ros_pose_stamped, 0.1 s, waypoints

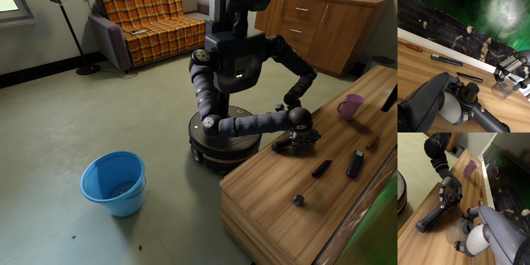R 546 -7 567, -1 0 -100, 0 100 0, 44, tips 15 17 124, 25 76 125, 6 76 125, -10 42 56, -22 42 51. L 476 103 505, 44 -75 -50, -86 -51 0, 46, tips 14 -14 124, 21 -74 126, 4 -76 125, -12 -74 122, -27 -72 109. Base. Camera 858 -634 1171, -66 32 -68, 46 89 -2
right_pose: {position: {x: 0.5457, y: -0.0072, z: 0.5671}, orientation: {x: 0.002, y: -1.000, z: -0.002, w: 0.003}}
right_gripper: {position: 0.0440}
right_thumb: {thumb_x: 0.0148, thumb_y: 0.0170, thumb_z: 0.1244}
right_index: {index_x: 0.0249, index_y: 0.0759, index_z: 0.1252}
right_middle: {middle_x: 0.0062, middle_y: 0.0762, middle_z: 0.1252}
right_ring: {ring_x: -0.0099, ring_y: 0.0421, ring_z: 0.0560}
right_little: {little_x: -0.0218, little_y: 0.0418, little_z: 0.0509}
left_pose: {position: {x: 0.4764, y: 0.1030, z: 0.5052}, orientation: {x: 0.752, y: -0.431, z: 0.434, w: 0.247}}
left_gripper: {position: 0.0462}
left_thumb: {thumb_x: 0.0145, thumb_y: -0.0139, thumb_z: 0.1243}
left_index: {index_x: 0.0209, index_y: -0.0743, index_z: 0.1255}
left_middle: {middle_x: 0.0044, middle_y: -0.0759, middle_z: 0.1253}
left_ring: {ring_x: -0.0125, ring_y: -0.0739, ring_z: 0.1217}
left_little: {little_x: -0.0272, little_y: -0.0717, little_z: 0.1091}
base: {forward: 0.0000, left: 0.0000, turn_left: 0.000}

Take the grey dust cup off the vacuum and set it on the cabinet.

right_pose: {position: {x: 0.5458, y: -0.0070, z: 0.5200}, orientation: {x: 0.018, y: -1.000, z: 0.001, w: 0.002}}
right_gripper: {position: 0.0293}
right_thumb: {thumb_x: 0.0198, thumb_y: 0.0600, thumb_z: 0.1094}
right_index: {index_x: 0.0209, index_y: 0.0539, index_z: 0.1202}
right_middle: {middle_x: 0.0053, middle_y: 0.0544, middle_z: 0.1172}
right_ring: {ring_x: -0.0100, ring_y: 0.0427, ring_z: 0.0560}
right_little: {little_x: -0.0206, little_y: 0.0401, little_z: 0.0522}
left_pose: {position: {x: 0.4764, y: 0.1033, z: 0.5050}, orientation: {x: 0.751, y: -0.431, z: 0.434, w: 0.248}}
left_gripper: {position: 0.0319}
left_thumb: {thumb_x: 0.0150, thumb_y: -0.0511, thumb_z: 0.1142}
left_index: {index_x: 0.0202, index_y: -0.0539, index_z: 0.1205}
left_middle: {middle_x: 0.0041, middle_y: -0.0656, middle_z: 0.1230}
left_ring: {ring_x: -0.0119, ring_y: -0.0679, ring_z: 0.1207}
left_little: {little_x: -0.0273, little_y: -0.0715, little_z: 0.1091}
